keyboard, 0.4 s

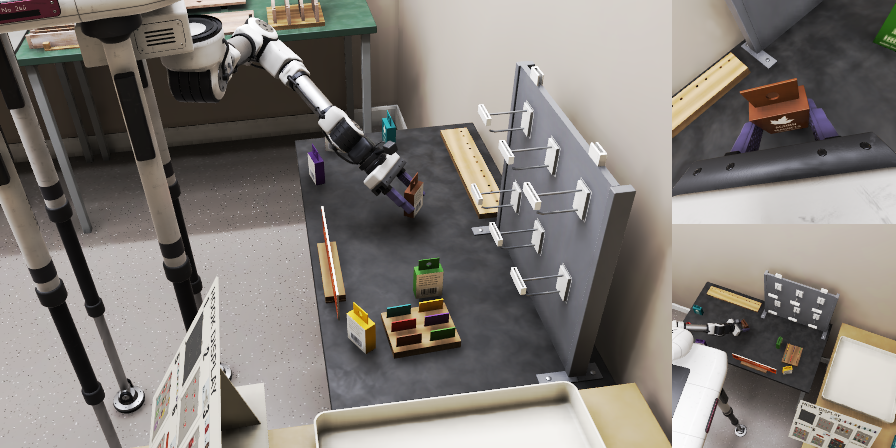R 140 988 1326, 70 62 -36, -46 0 -89, 56. Base. Camera 1769, -3 62 78, 100 5 0

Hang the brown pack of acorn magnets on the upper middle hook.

> d20 r50 s62 q7 x5
